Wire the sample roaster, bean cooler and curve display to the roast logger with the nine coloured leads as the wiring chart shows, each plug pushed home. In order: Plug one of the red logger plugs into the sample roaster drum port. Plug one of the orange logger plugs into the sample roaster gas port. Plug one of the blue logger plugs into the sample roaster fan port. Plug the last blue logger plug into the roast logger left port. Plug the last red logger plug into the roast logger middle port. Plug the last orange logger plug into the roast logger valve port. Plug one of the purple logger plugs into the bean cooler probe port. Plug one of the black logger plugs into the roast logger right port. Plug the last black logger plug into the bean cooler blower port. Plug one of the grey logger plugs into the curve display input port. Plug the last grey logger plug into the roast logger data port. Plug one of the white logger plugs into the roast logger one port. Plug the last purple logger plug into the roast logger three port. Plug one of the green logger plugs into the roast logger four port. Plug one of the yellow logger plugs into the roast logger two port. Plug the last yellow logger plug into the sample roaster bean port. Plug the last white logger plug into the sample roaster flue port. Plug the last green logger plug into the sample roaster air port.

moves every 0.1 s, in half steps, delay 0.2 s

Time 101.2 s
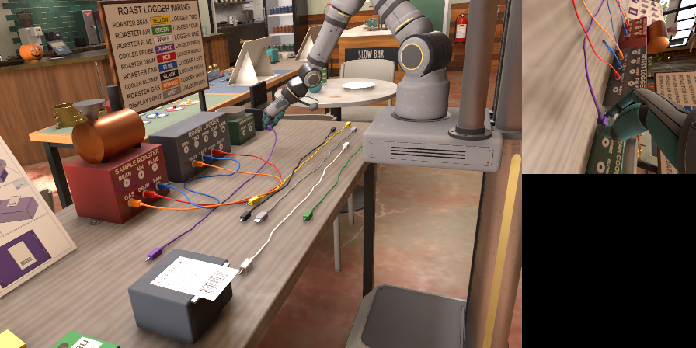C522 R498593586465582546420499440003t513528604i513549606m506538553e575490561

R500504536500452500500t500507498i501493498
R499504534498452499500t500506498i501494498
R495508536501454498500i501493498m500500501
R485514539501458498500
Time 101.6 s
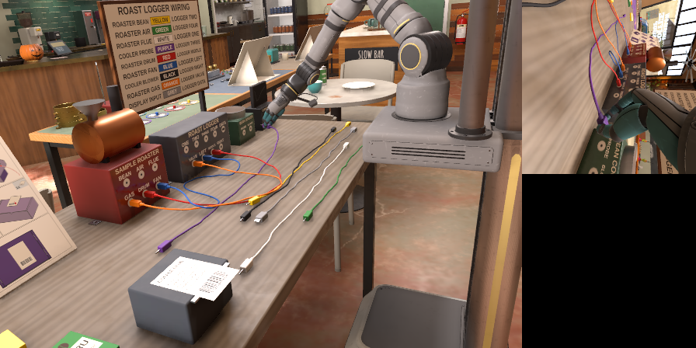C522 R497593592454582535439499421003t513528604i513550606m506538553e573495565

R469528537501468498500
R456538534
R455538526500492500500t500508498i501491497
R463530519t500507498i501492497
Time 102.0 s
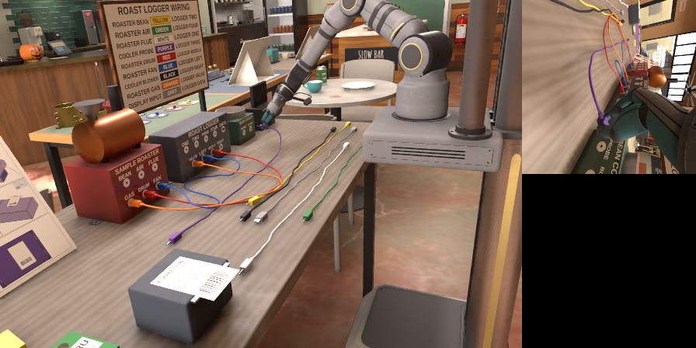C522 R493597598449582525456500410003t513528604i513550606m506538554e568505570

R477518510t500508498i501491497
Rt500507498i501493498m500500499
Rt500506498m499500500
hold
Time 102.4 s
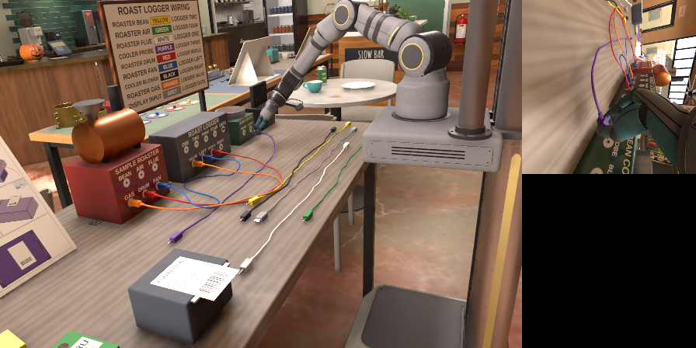C522 R488601600448582524457500410003t513528604i513550605m506538554e564512571

Rm500500501
hold
hold
hold
hold
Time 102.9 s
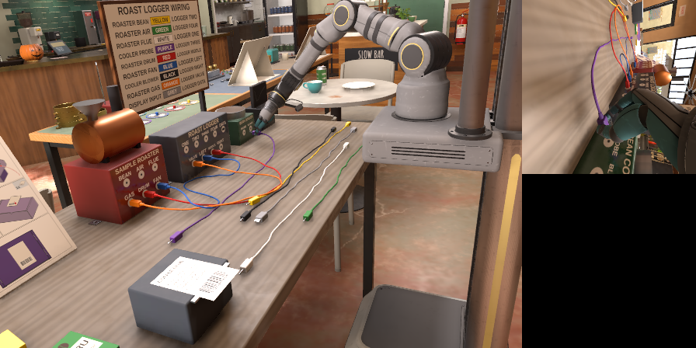C522 R488601600448582525457500410003t513528604i513550606m506537554e564512571

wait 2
R489498504500496497500
R478498509498494496500
R470500512498494496500
R471500511
R477498510
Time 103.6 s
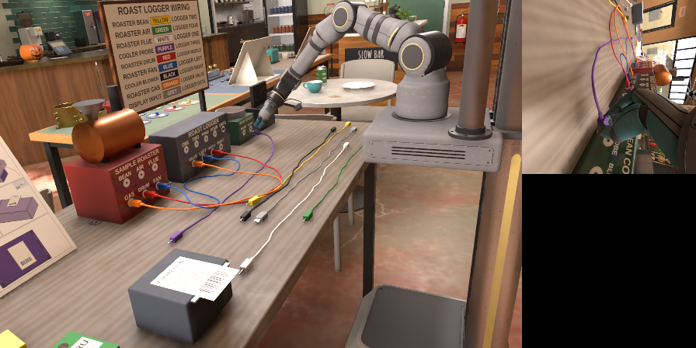C522 R486601601449583523459500409003t513528604i513550606m506537554e562515571

R481498508
R488498506
hold
Rt499507498i501491497
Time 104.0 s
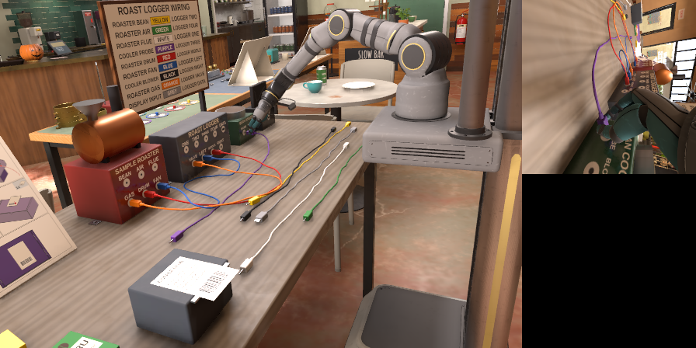C522 R482601603450583522460500409003t513528604i513550606m506537554e560518571

Rt499508498i502490497m500500499
Rt499510497i502489496
Rt499511497i502488496
R495500504t500518493i503481491
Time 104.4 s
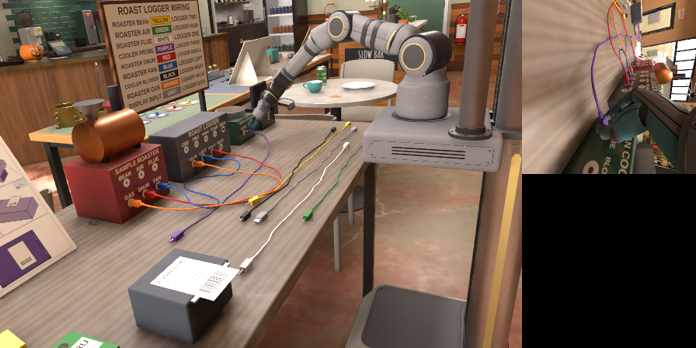C522 R482601603450583522460500409003t514528604i514550606m506537554e560518571

R494500505t501526488i505474486
R490500507t501526488i504473486
R488500509i503474486
R487500507t502526488
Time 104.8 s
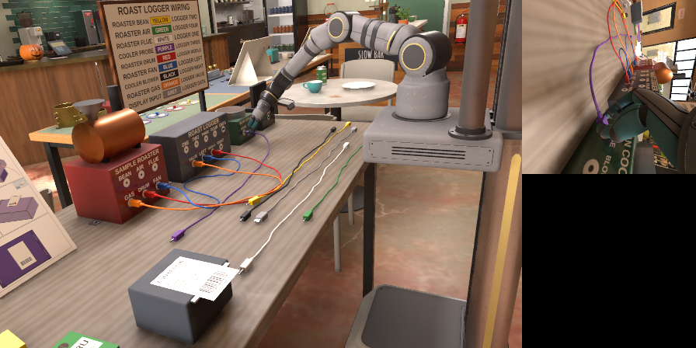C522 R482601603449583522460500409002t513529604i515549605m506537553e560519571

R488498509m500500499
R486498509
R484500511
R481500511
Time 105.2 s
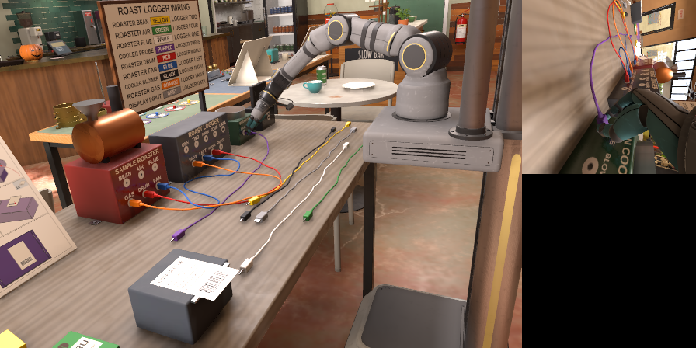C522 R481601604450584522460500408001t514529604i514549605m506537553e559521571

R480500513
R484500511
R481500511502500501500
hold
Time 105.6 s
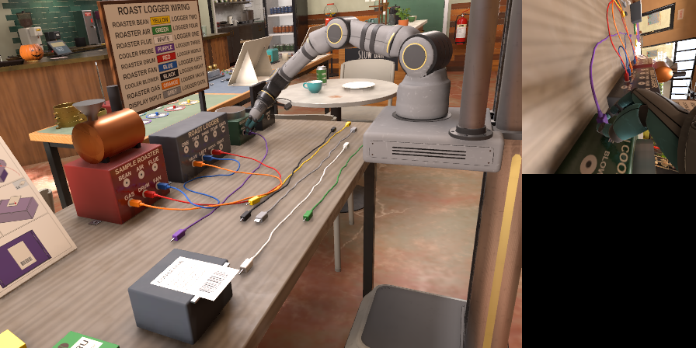C522 R479601604450584521460500408001t515529604i514549605m506537552e558523571

R485500513
R489502511
R491502508
hold
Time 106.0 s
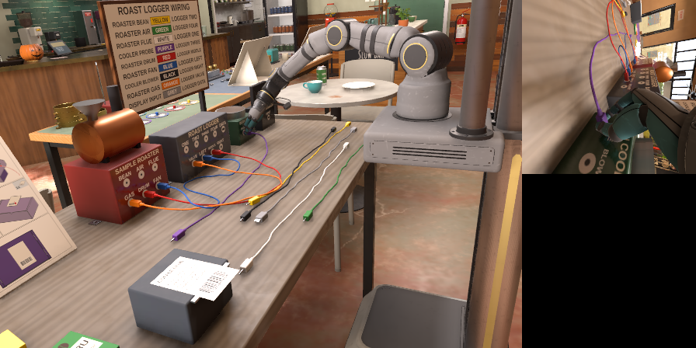C522 R479601605450584521461500408001t517530603i514550605m506537552e558524571

hold
hold
R491502506t499519492i503479490
R492502504t500507498i501492498
Rt500499500i499500500
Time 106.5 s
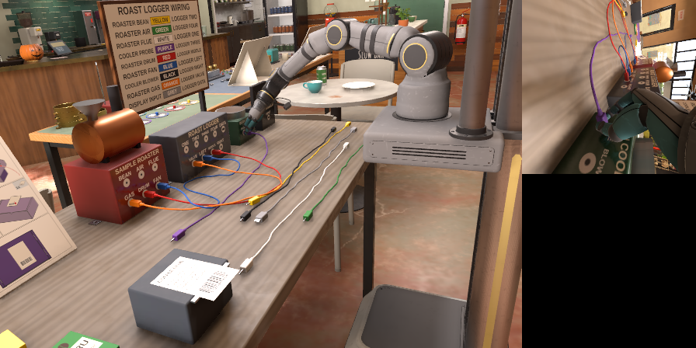C522 R479601605450584521461500408001t517530603i514550605m506537552e558524571

R493502502t499499500i499501500
R496502499t499498500i499501500
R502498497t499498500i500502500
R509486494t499494500i500506499m500500502
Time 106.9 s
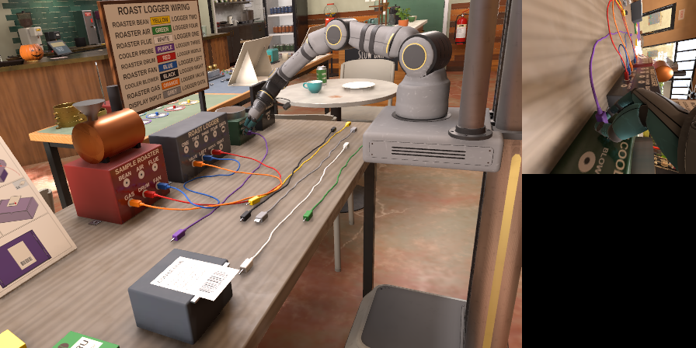C522 R478601605449583522460500408004t518528604i514552606m506537552e558524571

R516472492t497493500
R525452487498502499500t496494501i499505500m500500506
R532440474497504498500t496497500i499502500e529420489
R533446447489510494500t498499500m500500505
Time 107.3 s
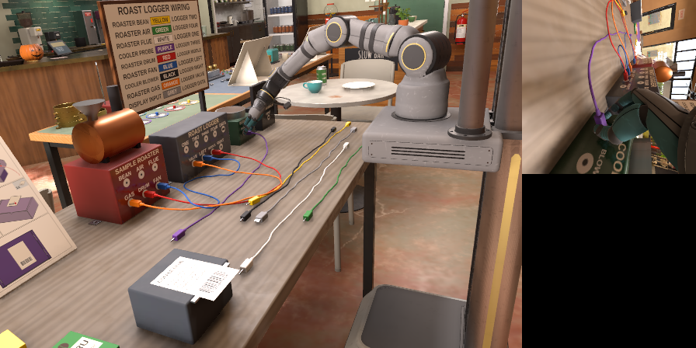C522 R480598604449583522460500408013t515521604i513557605m506537555e559518570

R526460419480518490500m500500504
R515480398473526487500m500499503
R508492390469530484500m500499503
R506500386469530484500
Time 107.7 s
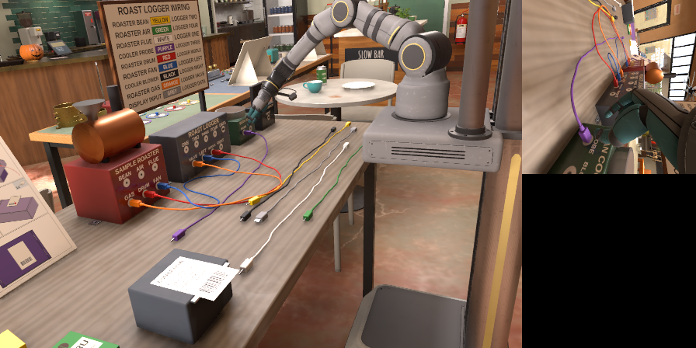C522 R485591595454586520453495412014t513520604i513558605m506537560e563504566

R506502386469532484500
R506502386469532484500
R505502385469532484500
R506502386469530484500
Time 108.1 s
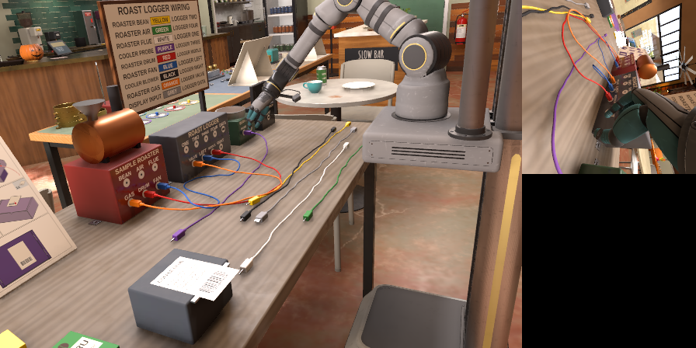C522 R486591576464593512437486424014t513520604i513558605m506536562e564496559

R505504385469530484500
R505504388469532484500e506480479
R505504388469532484500
R507502389469532484500
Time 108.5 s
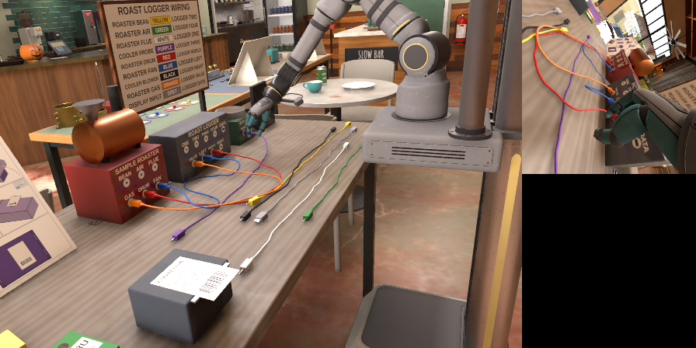C522 R487591556474597501423480440014t513520604i513558605m506536562e565492554

R508504388469530484500
R508504388468532486500
R508504388468532486500
R508504388469532484500
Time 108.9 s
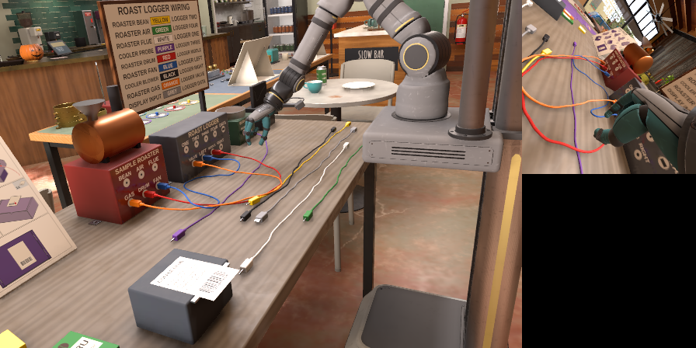C522 R488592537482598487411478459014t513520604i513558605m506536562e565489551

R507504389469532484500
R507504389469532484500
R507504389469532484500
R507504389469532484500
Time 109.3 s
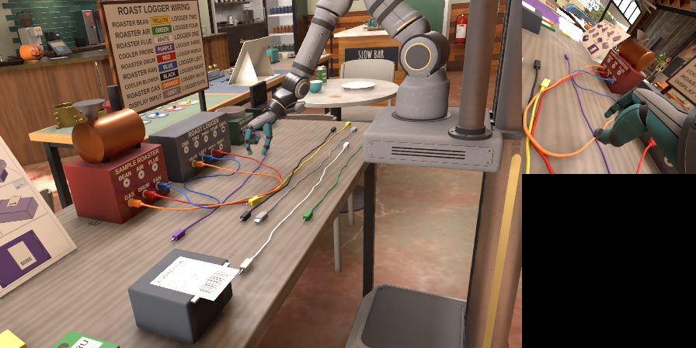C522 R489593517487595473404481480014t513520604i513558605m506536562e562488544

R507504389469532484500
R508504390470532487500
R509506393471530485500
R507504405474528488500
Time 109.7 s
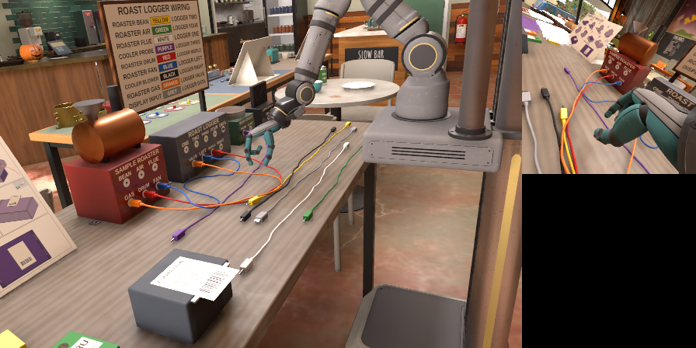C522 R490594498489590458401489501014t513520604i513558605m506536562e558488534

R505504418479524489500
R504502435482520491500
R504502452486514495500
R502500474492508497500
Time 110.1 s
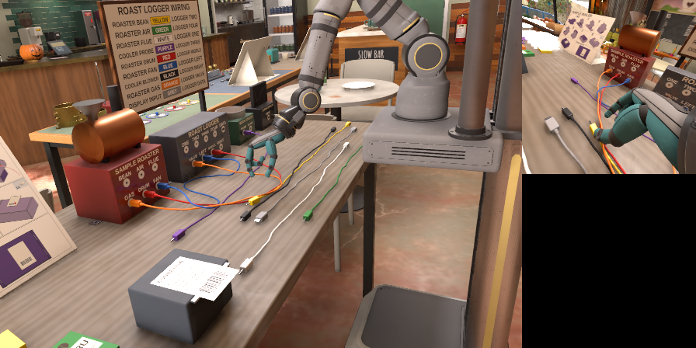C522 R491594481488584447402497518014t513520604i513558605m506536562e555490526

R501500488496504499500
hold
hold
R500498503
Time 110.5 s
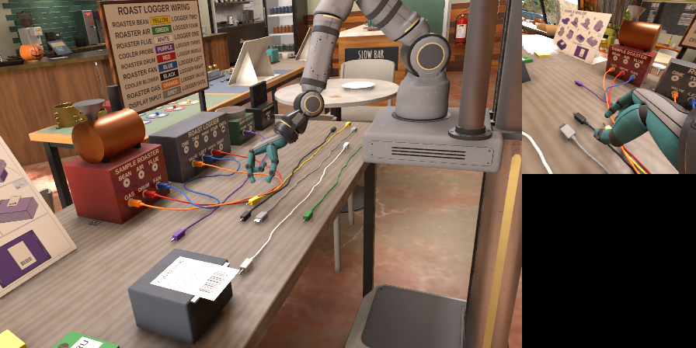C522 R492595476487582444403500523014t513520604i513558605m506536562e555490524

hold
hold
hold
R499498504
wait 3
R495502494500506500500
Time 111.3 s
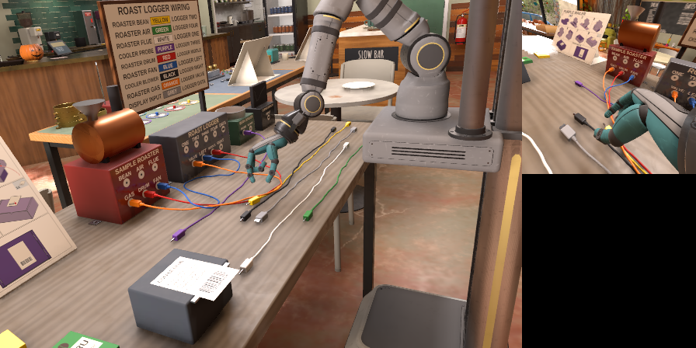C522 R492594477487582444403500523014t513520604i513558605m506536562e555490524

R488506486500512500500
R479510471500522500500
R474518462500528500500
R470530454502530501500
